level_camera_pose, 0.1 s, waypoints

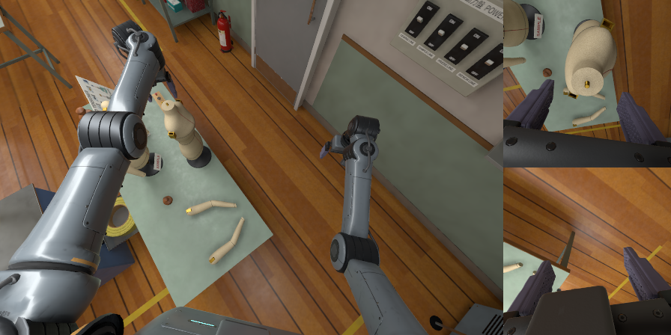R 337 711 323, 0 100 0, 98 0 -19, 94. L -340 584 522, 1 100 -8, 98 0 20, 84. Base. Camera 1136, 0 93 36, 100 0 0
R584678331500600500598500481094 L415646381501600492598500520084 B500500500

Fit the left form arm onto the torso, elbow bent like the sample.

L415646380501600492598500520084 B489489500
